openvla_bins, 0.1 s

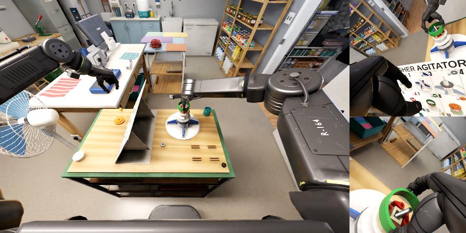R 51 -67 673, 0 66 75, 0 -75 66, 64, tips 13 2 105, 20 79 105, 5 79 105, -9 35 48, -18 35 43. L -282 -124 526, 1 65 76, -77 49 -41, 15, tips 13 -20 105, 13 -59 106, 5 -37 62, -9 -34 56, -18 -33 50. Base. Head 0 49. Camera 667, 0 -66 -75

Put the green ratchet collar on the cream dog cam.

128 128 128 128 128 128 157 128 128 128 128 128 128 128 128 128 128 128 128 128 128 128 128 128 128 128 128 128 48 128 128 128 128 128 128 128 128 128 128 128 128 128 128 128 128 128 128 128 128
